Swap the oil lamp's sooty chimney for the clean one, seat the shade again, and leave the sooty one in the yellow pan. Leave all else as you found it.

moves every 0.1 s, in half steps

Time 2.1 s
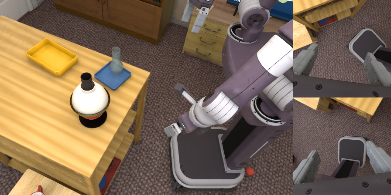C555 R556654445479593469477526594094e625563457 L543669344484593532583496556094e597568350

R501502502 L501502502
B501499504
B504495516
B509490532
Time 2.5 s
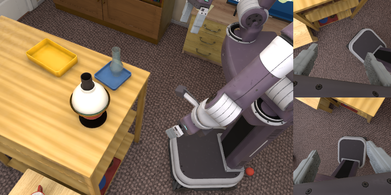C555 R554654443480593469474526593094e623563457 L544669343482593531581496558094e597568350

B513485546
B515482556
R497504504 L497502504 B518480564
B519479568
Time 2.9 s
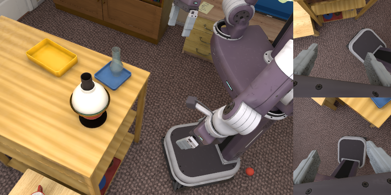C555 R543654436486593465458526587094e609563462 L551668335477593527569496572094e600568352

B519479568
B518480564
B516482557
B512486545
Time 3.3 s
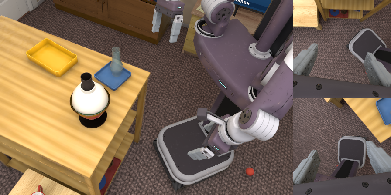C555 R530655427493593463442526577094e591563464 L557669329473593523555496584094e604568355

B508491531
B504495516
hold
hold
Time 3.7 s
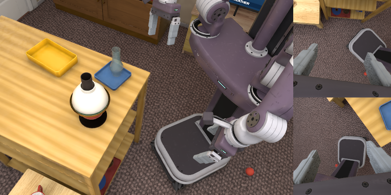C555 R528654424494593463439526575094e585563464 L559669328472593521551496586094e605568356

hold
hold
hold
R485506496500500504500
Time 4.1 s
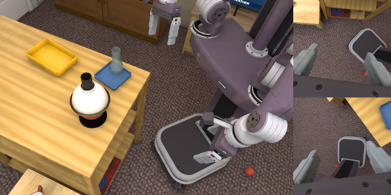C555 R528654424494593463439526575094e585563464 L559669328472593521551496586094e605568356

R465510488497498508500
R443516479494496514500
R423522471493496521500
R410524467493496526500
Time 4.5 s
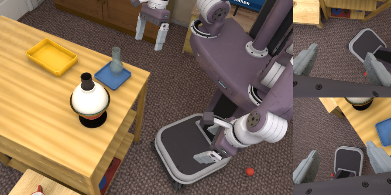C555 R514658418484590459434521572094e575563461 L559669328472593521551496586094e605568356

R404524463493496526500
R402522464491496527500
R404522463492496529500
R404522463492498529500
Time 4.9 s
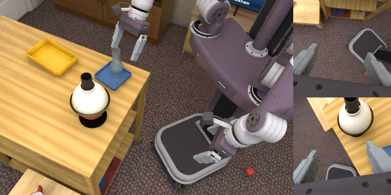C555 R493663409469583454428512569094e558567455 L559669328472593521551496586094e605568356

R404522465490498529500
R410520467491496527500
R418516469492496524500
R437512476495498521500
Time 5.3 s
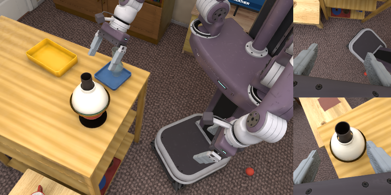C555 R473668402457574448425503566094e545576450 L559669328472593521551496586094e605568356

R457508486496500515500
R481502494497500508500
R496500500497500504500
hold
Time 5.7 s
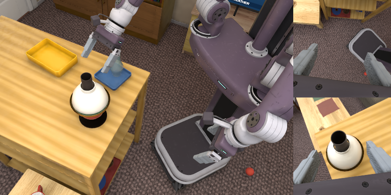C555 R469668400454571447425500566094e542580449 L559669328472593521551496586094e605568356

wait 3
R503502501
hold
hold
R500514496
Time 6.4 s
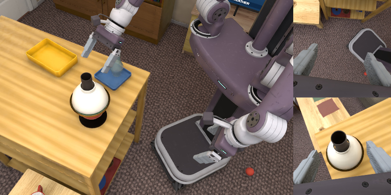C555 R469668400453571447425500566094e543580449 L559669328472593521551496586094e605568356

R494528487
R487544478
R481556471
R479560466
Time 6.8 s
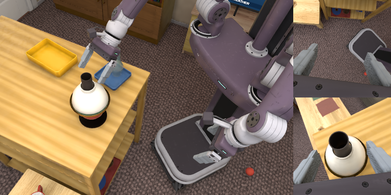C555 R466679394454571447425500566094e537587446 L559669328472593521551496586094e605568356

R480558468
R483544475
R488528484
R494514492
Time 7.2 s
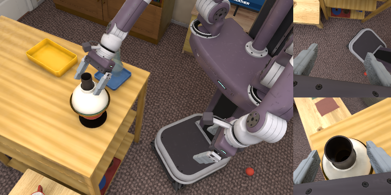C555 R462687389454571447425500566094e531596441 L559669328472593521551496586094e605568356

hold
hold
hold
R501502502500500500460
R501502502500500500460
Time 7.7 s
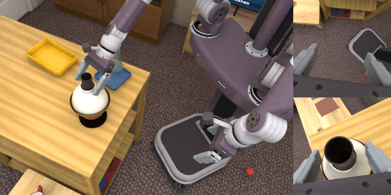C555 R462687389454571447425500566073e531596441 L559669328472593521551496586094e605568356

R503502501500500500475
hold
hold
hold
R501492502 L495504507501500502500
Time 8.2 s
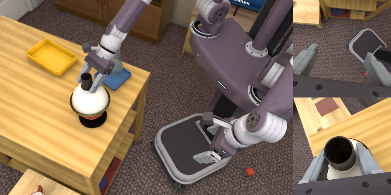C555 R462687389454571447425500566056e531596441 L559669328472593521551496586094e605568356

R501474502 L482510518503498505500
R501448502 L463518534504496512500
R503422501 L444526550506494517500
R504402503 L430532561508494521500
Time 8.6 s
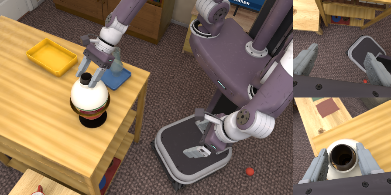C555 R462676389454571447425500566056e534588442 L551672335464590524549497587094e602569356

R501394502 L422534568509494522500
R500394500 L421534570509492522500
R500394500 L420534569507492523500
R496404504 L420534569508492525500
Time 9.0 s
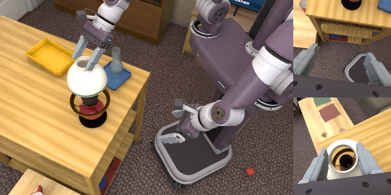C555 R462653389454571447425500566056e541575445 L533680349450582526545499589094e592575356

R487424511500502500500 L421534570511492526500
R467450519498506501500 L420534569510492524500
R439476530499508503500 L419536567510492524500
R418496538501510502500 L420540564508494525500
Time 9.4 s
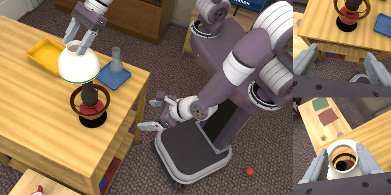C555 R454641393452571448427500568056e540574447 L515688365435570529540499592094e580586360

R407506546500514500500 L423548561507494523500
R408518548498516501500 L426556554508494521500
R413536545499514503500 L432564547508496521500
R427558536499510503500 L437572540507496519500
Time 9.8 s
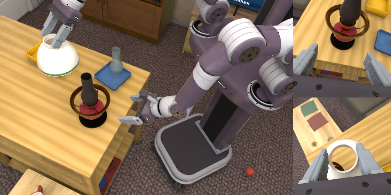C555 R433646402447571453434501575056e527583448 L498700377424558530537500593094e566603365

R444580528499508503500 L443582533505498515500
R460594522501508502500 L448586526504498513500
R467598519 L454584520504498513500
R474602515500504500500 L463572516504500512500
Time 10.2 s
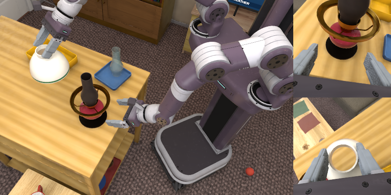C555 R422665407445571456438500578056e515596448 L485718383419549531535500594094e555625368

R481606512 L474552511502500508500
R492604506 L487530504
R501602502499502503500 L496512502
R504600500 L502502499501500502500
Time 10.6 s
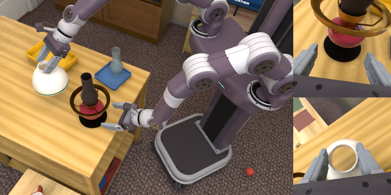C555 R418688409444571457439500579056e508610448 L481726384417546531535500594094e553635369

R507598501
R507594501
R506586499
R506570499e494536496 Le541516506
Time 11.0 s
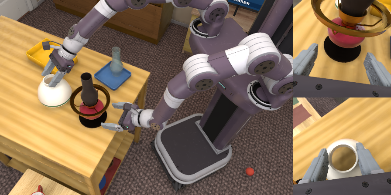C555 R418709409444570457439500580056e504626447 L481726384417546532535500594094e553635369

R506552499
R507536501
R506526499
R506516499
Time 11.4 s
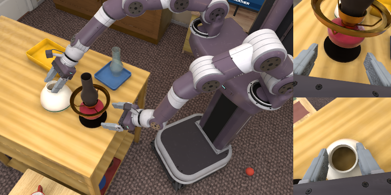C555 R418718409444570457439500580056e502632447 L481726384417546532535500594094e558637370

R506508499
hold
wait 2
L502502499
hold
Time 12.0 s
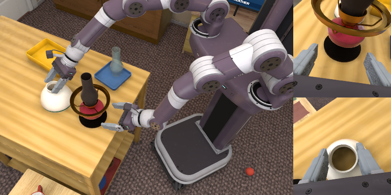C555 R418718409443570457439500580056e502633447 L481726384417546532535500594094e558637369

L502502499
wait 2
R504510498502500499520 L490508507
R504508500502500499538e498500496 L478518513e499524512
R510494502 L467526519
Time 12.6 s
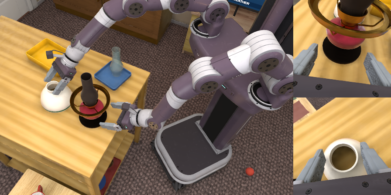C555 R419719409444571457439500580087e502633447 L479728386417546532536500593094e558640371

R514468506500500500500 L461528524
R521442512 L459526525
R529424514500498500500 L461526521
R530410507500494500500 L465522515
